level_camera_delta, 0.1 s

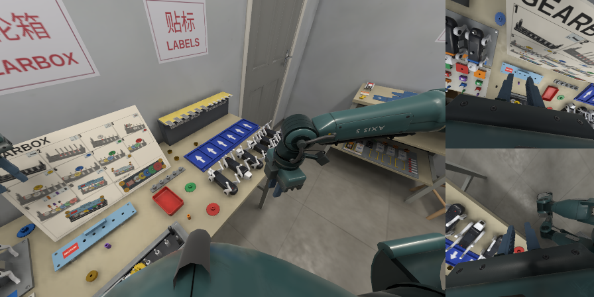R 157 392 253, 0 100 -1, 22 -1 -98, 21. L -512 299 212, 9 99 -5, 57 -1 82, 27. Base. Head -8 42. Camera 533, 0 67 74, 100 0 0

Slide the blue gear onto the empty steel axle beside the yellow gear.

L490498492501501501500 B500500500 E500499
